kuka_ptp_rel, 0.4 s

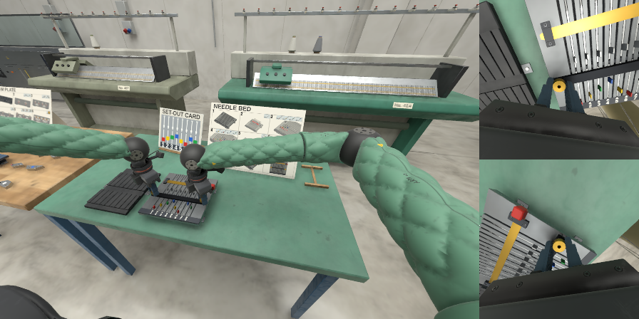R joints 86 4 -96 107 -96 85 147, 543 253 64, 0 0 -100, -69 -73 0, 24. L joints -29 110 7 129 90 -61 -161, 541 470 65, 0 0 -100, -45 -89 0, 24. Torso joints 668. Base. Head 12 37. Camera 148 25 591, 78 16 -60, 20 -98 0

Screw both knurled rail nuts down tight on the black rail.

R: PTP_REL {A1 -0.02, A2 -0.12, A3 0.01, A4 -0.06, A5 -0.02, A6 0.05, A7 0.71}
R: GRIP(38.6)
L: PTP_REL {A1 0.06, A2 -0.06, A3 -0.05, A4 -0.02, A5 0.00, A6 -0.02, A7 -0.84}
L: GRIP(33.6)
